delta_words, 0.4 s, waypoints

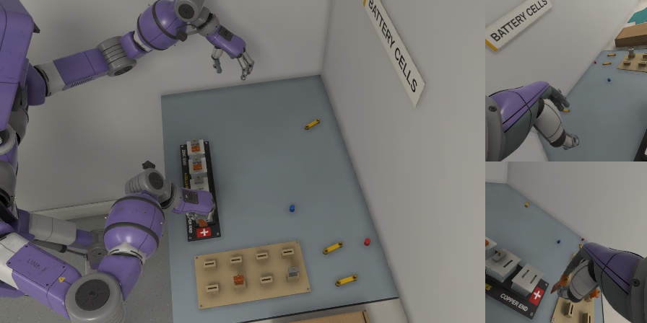R -149 1036 565, 0 100 1, 99 0 15, 11, tips 15 29 124, 16 65 125, 6 45 62, -10 42 56. L -65 888 944, 0 100 0, -96 0 29, 59, tips 15 -10 124, 24 -84 125, 7 -84 125, -10 -40 66. Base. Camera 1179, -3 82 58, 100 4 0

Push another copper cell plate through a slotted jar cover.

R left 19 up 17 away 123 tipaway 1 close 11t501512497i501490497m500500500r500500500 L right 0 tipaway 0 open 1t500500500i500501500m500501500r500500500
